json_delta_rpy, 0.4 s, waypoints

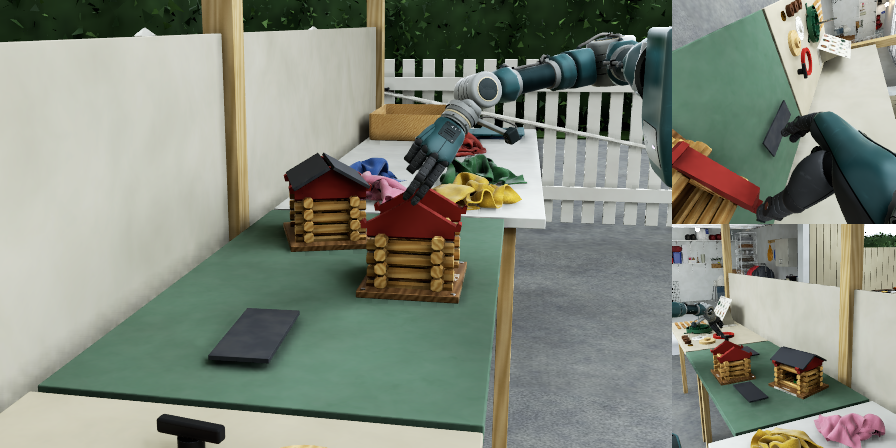R 478 -233 220, 57 -6 -82, 3 100 -5, 91, tips 15 -7 124, 24 98 125, 7 99 125, -10 41 64, -22 39 58. Base. Camera 298 1320 524, 21 -95 -23, -98 -21 -1

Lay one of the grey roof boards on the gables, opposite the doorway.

{"arm": {"position": {"x": 101.1, "y": 130.0, "z": -33.2}, "rotation": {"roll": 5.9, "pitch": 8.7, "yaw": -20.2}, "grip": 1.00, "thumb": {"thumb_x": 0.2, "thumb_y": -4.6, "thumb_z": -0.9}, "index": {"index_x": 0.0, "index_y": 7.5, "index_z": -0.9}, "middle": {"middle_x": 0.0, "middle_y": 7.2, "middle_z": -0.1}, "ring": {"ring_x": 0.0, "ring_y": -1.0, "ring_z": 1.5}, "little": {"little_x": 0.4, "little_y": -0.2, "little_z": 0.9}}, "base": {"forward": 0.1, "left": 0.0, "turn_left": 0.1}}
